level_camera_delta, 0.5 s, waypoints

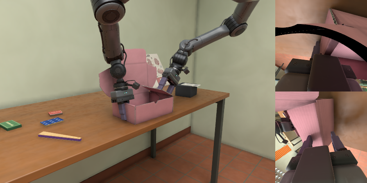R 134 231 1021, -47 77 -43, 57 63 52, 65. L -54 308 856, 16 97 -18, 74 1 67, 14. Base. Camera 326, 0 22 98, 100 0 0

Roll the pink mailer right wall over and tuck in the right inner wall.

R483505475515500483501 L503510498497499498496 B500500500
